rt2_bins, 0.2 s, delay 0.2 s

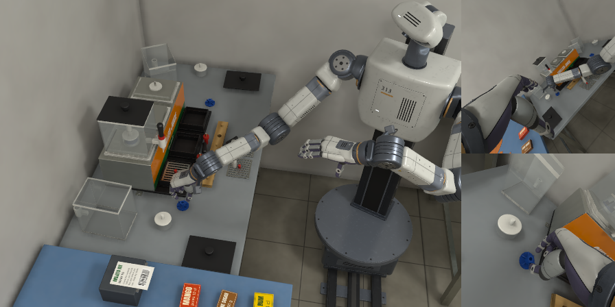R 638 -558 50, 0 0 -100, 34 -94 0, 16, tips 15 25 125, 15 68 126, 6 44 74, -10 40 66, -22 39 59. L 573 -88 458, 0 -36 -93, 0 93 -36, 96, tips 15 12 123, 21 -106 124, 4 -106 125, -13 -107 122, -28 -104 102. Base. Camera 1543 194 1527, -59 -35 -73, -52 85 1

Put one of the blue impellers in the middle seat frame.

0 128 128 125 128 128 128 212 128 128 128 128 128 128 128 128 128 128 128 128 128 128 128 128 128 128 128 128 128 0 128 128 128 128 128 128 128 128 128 128 128 128 128 128 128 128 128 128
